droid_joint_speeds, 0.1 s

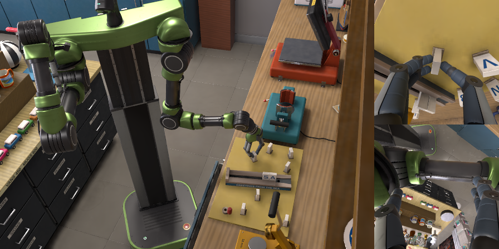R joints 8 91 122 5 107 -5, 230 -251 1617, 0 0 -100, 100 0 0, 126, tips 0 -75 146, 12 74 147, -12 74 147. L joints 61 -16 117 -17 -68 -134, 245 523 924, 19 -3 -98, -18 98 -7, 13, tips 0 15 146, 12 -14 147, -12 -17 146. Torso joints 749. Base. Camera 1437 -13 2437, -70 12 -70, 26 96 -8

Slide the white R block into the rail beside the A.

[0.00, 0.00, 0.00, 0.00, 0.00, 0.00, 0.00, 0.000, 0.000, 0.000, 0.000, 0.000, 0.000, 0.000, 0.000, 0.000, 0.00, 0.00, 0.00, 0.00, 0.00, 0.00, 1.00, 0.000, -0.013, 0.001, 0.000, 0.012, 0.001, 0.000, 0.011, 0.000, 0.000, 0.000, 0.000, 0.00]
